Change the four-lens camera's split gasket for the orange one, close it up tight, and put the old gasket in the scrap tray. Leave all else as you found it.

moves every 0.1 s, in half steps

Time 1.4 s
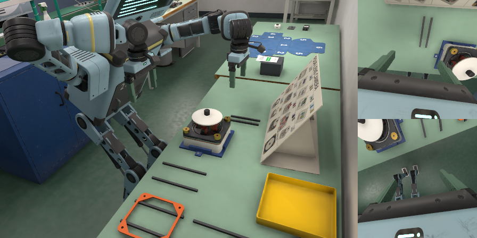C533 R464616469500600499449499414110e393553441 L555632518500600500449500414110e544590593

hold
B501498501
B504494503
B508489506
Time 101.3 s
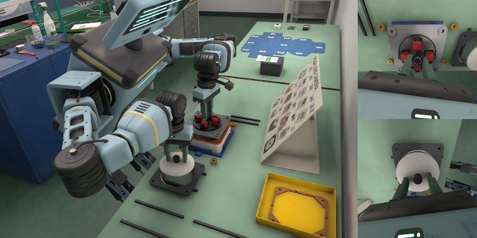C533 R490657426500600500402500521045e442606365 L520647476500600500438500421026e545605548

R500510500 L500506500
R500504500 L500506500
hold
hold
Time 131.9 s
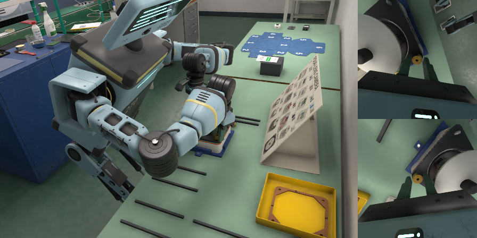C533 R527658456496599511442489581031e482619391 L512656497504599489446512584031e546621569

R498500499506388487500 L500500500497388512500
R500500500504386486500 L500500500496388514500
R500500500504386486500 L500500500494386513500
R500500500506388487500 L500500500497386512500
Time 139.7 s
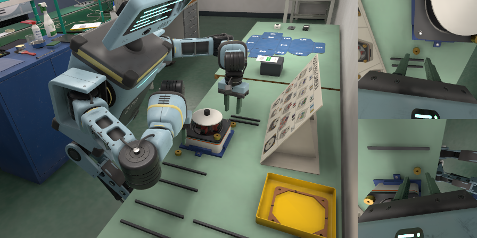C533 R490662455500600501401500511040e471618381 L548657497501600498413502549040e546613575

R500516500498446499500e500504500 L507536500503406502500
R500508500500474500500e500502500 L503524499503426502500
R501502498500490500500e498504499 L500512500502452501500
L499504502502476501500
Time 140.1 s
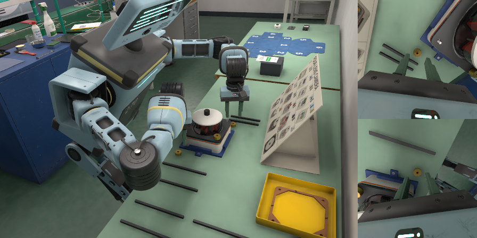C533 R490663455500600500400500491040e471619381 L549662497500600500400500503040e546615574

L499500502500490500500
hold
L500500500
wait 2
R500510500 L500510500
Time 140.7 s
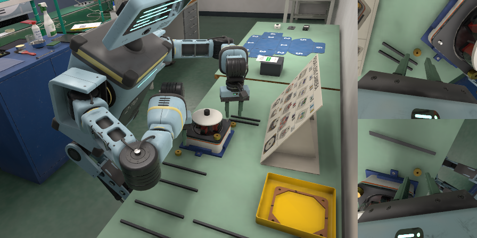C533 R490663455500600500400500492040e471619381 L549662497500600500400500501040e546615574

R500520500 L500522500
R500534500 L500534500
R500542500 L501542498
R500540500 L500540500
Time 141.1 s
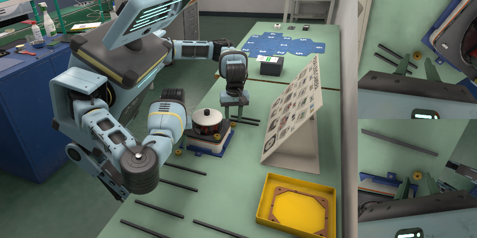C533 R490670455500600500400500492040e470624381 L549669497500600500400500501040e546619574

R500532500 L500534500
R498528499 L500526500
R500522500 L500520500
R500512500 L500512500
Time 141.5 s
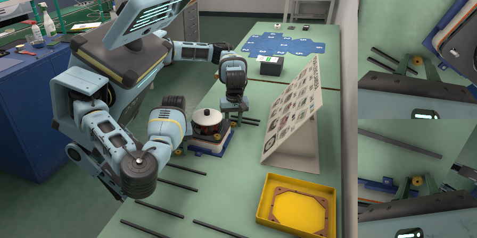C533 R490676455500600500400500492040e469627381 L549675497500600500400500501040e545622574

hold
L500504500502500501500
hold
hold
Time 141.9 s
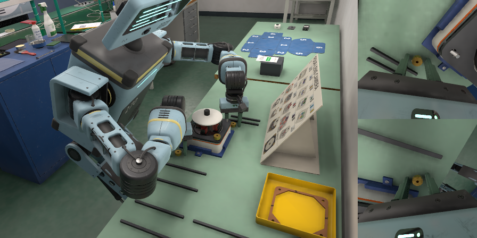C533 R490676455501600500400500492040e469627381 L549675497500600500400500501040e545622574

R500508500500500500460 L500504500500500500460
hold
hold
hold
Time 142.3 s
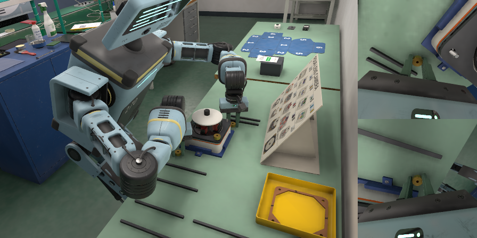C533 R490676455501600500400500492023e469627381 L549675497500600500400500501024e545622574

R500506500500496500500 L502504501500496500500
R500498500500474500500 L503494499500474500500
R500486500500448500500 L503482499502448501500
R502460501500422500500e510462499 L500456500502422501500e504482498
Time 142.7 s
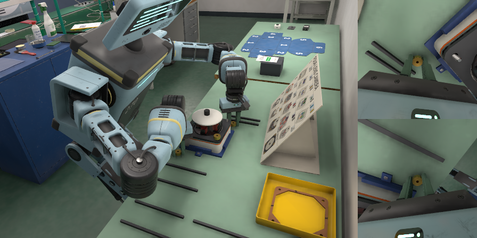C533 R490675455500600500404500472023e469626381 L549673497500600500402500481023e545622574

R501438503500406500500e514448500 L498434499500404500500e505470496
R502420504500398500500e515444503 L498418496501398498500e505462492
R503412507502396501500e517444507 L495412492500396500500e504460486
R507410512499396502500e522446514 L494408487500396500500e508442484
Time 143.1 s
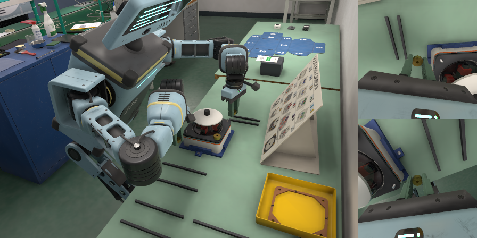C533 R490658456501600500448501414023e472614381 L548656496500600500441500419023e546615572

R511418517500396500500e524438518 L489416483500396500500e502432482
R515438524500396500500e525442524 L485436476500396500500e501446469
R520462532500396500500e531468530 L479460467500394500500e500460464
R525488538500396500500e537492539 L474486459500396500500e498458463
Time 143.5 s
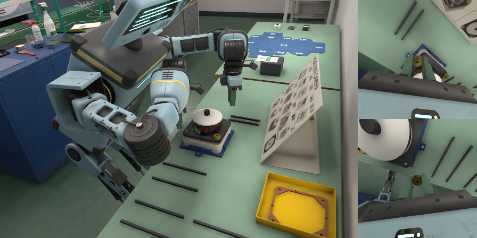C533 R494645461500600500524500403023e478603387 L545642491500600500516500401023e547603566

R530502541500400500500e534486536 L472502455500400500500e497468460
R523508534500416500500e526488529 L480510468500416500500e497490472
R513504520500440500500e515500517 L489514483500438500500e501502484
R507502512501464498500e509506508 L497512493500464500500e498502496
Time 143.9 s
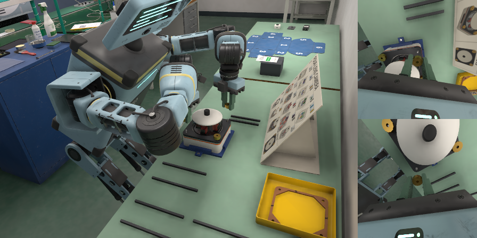C533 R498645468500600500576500435023e484602393 L541644484500600500571500429023e546599560

R504500505501484498500e504504505 L498506499500484500500
R502500501500494500500
R500500500 L500500500500498500500
hold
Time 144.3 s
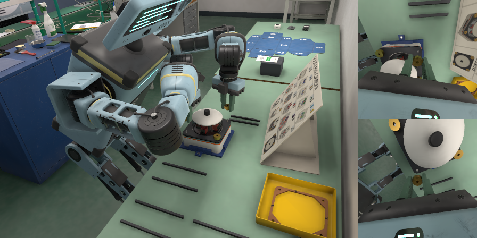C533 R499645469500600500581500442023e485602394 L540644484500600500576500435023e546599560

hold
hold
R500510500500498500500 L500508500
R500522500 L500520500
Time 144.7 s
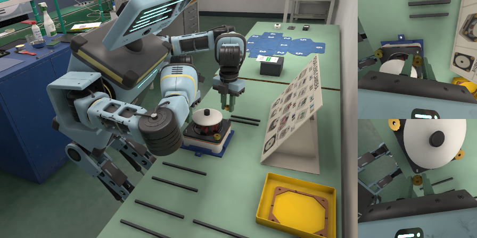C533 R499647469500600500582500442023e485603394 L540646484500600500576500435023e547599560

R502536501 L500536500500498500500
R502544501500498500500 L501546498
R502540501 L501540498
R500530500 L500530500
